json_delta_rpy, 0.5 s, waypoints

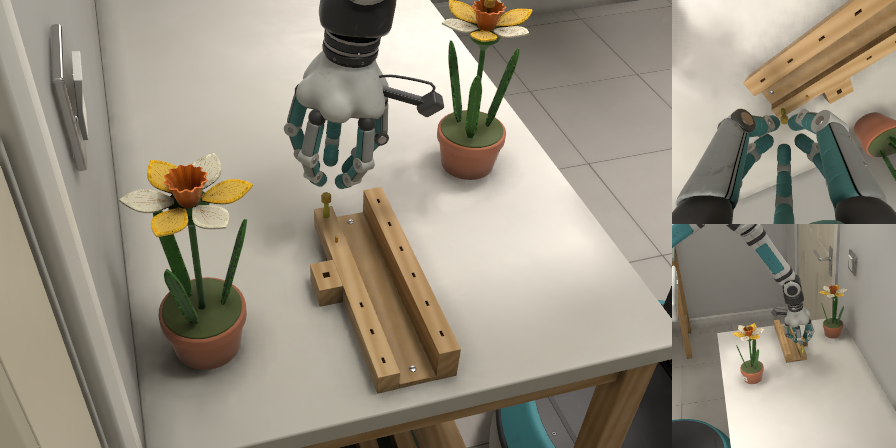R 630 -57 104, 14 1 -99, 99 4 14, 28, tips 0 -22 147, 21 -7 147, 13 17 147, -12 17 147, -21 -7 146. Base. Camera 828 668 704, -20 -71 -68, -96 27 0

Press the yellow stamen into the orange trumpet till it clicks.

{"arm": {"position": {"x": 2.4, "y": -0.2, "z": -6.5}, "thumb": {"thumb_x": 0.0, "thumb_y": 0.7, "thumb_z": 0.3}, "index": {"index_x": 0.0, "index_y": -0.1, "index_z": 0.1}, "middle": {"middle_x": 0.0, "middle_y": -0.3, "middle_z": -0.1}, "ring": {"ring_x": -0.1, "ring_y": 0.3, "ring_z": 0.1}, "little": {"little_x": -0.3, "little_y": -0.2, "little_z": 0.1}}, "base": {"forward": -0.1, "left": 0.0, "turn_left": 0.0}}
